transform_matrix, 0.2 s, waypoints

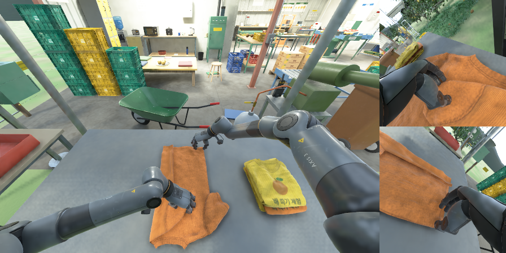R 635 -65 45, 1 0 -100, 17 98 0, 33, tips 17 22 124, 26 72 125, 6 72 125, -15 72 121. L 310 35 30, 0 0 -100, 18 98 0, 38, tips 17 -19 123, 26 -74 124, 6 -74 124, -15 -74 121. Base. Head 0 42. Camera 134 0 671, 74 0 -67, 0 -100 0
right matrix: -0.985 0.173 0.006 0.635 0.173 0.985 -0.002 -0.065 -0.006 -0.001 -1.000 0.045; gripper: 0.033; thumb: 0.017 0.022 0.124; index: 0.026 0.072 0.125; middle: 0.006 0.072 0.125; ring: -0.015 0.072 0.121
left matrix: -0.984 0.177 -0.001 0.310 0.177 0.984 0.004 0.035 0.001 0.003 -1.000 0.030; gripper: 0.038; thumb: 0.017 -0.019 0.123; index: 0.026 -0.074 0.124; middle: 0.006 -0.074 0.124; ring: -0.015 -0.074 0.121
base: 0.000 0.000 0.000
head: -0.001 0.733

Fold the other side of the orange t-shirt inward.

right gripper: 0.034
left matrix: -0.986 0.165 -0.001 0.306 0.165 0.986 -0.005 0.004 0.000 -0.005 -1.000 0.031; thumb: 0.017 -0.020 0.123; middle: 0.006 -0.073 0.124
